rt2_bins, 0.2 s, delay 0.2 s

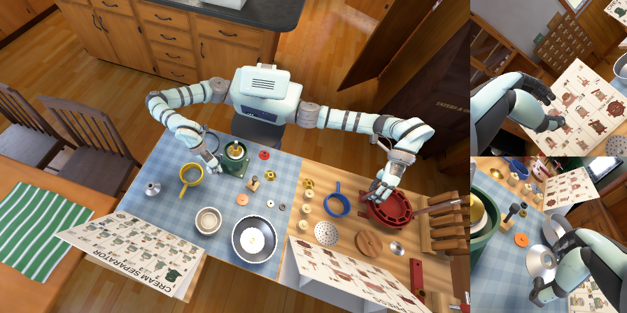R 561 -90 190, 1 0 -100, 42 91 0, 32, tips 14 9 92, 13 71 93, 5 37 53. L 537 443 360, 33 -3 -94, -94 7 -34, 28, tips 13 -19 105, 20 -60 105, 6 -60 106. Base. Camera 876 90 970, -45 -13 -88, -33 94 3

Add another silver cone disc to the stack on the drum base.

0 97 140 147 128 128 145 200 128 128 128 128 128 128 128 128 128 128 128 128 128 128 128 167 128 128 128 128 128 128 128 128 128 128 128 128
